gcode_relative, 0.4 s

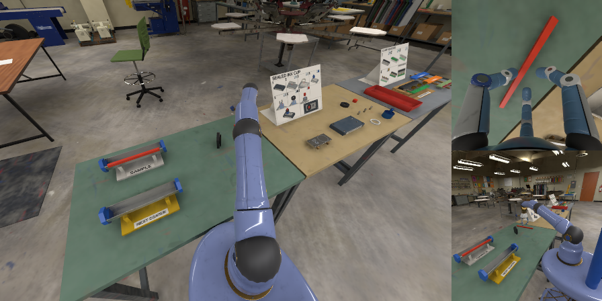R 632 -355 909, 10 -6 -99, 5 -100 7, 37, tips 0 -26 147, 23 13 147, -24 14 146. Base. Camera 11 113 1528, 61 -33 -72, -48 -88 0

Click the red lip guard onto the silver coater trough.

G91 G1 X-6.2 Y-1.7 Z-27.3 A0.9 B2.1 C0.1 S34.6
M100 (thumb) 0.0 1.1 0.0
M100 (index) -0.6 0.5 0.0
M100 (middle) 0.7 0.2 0.0
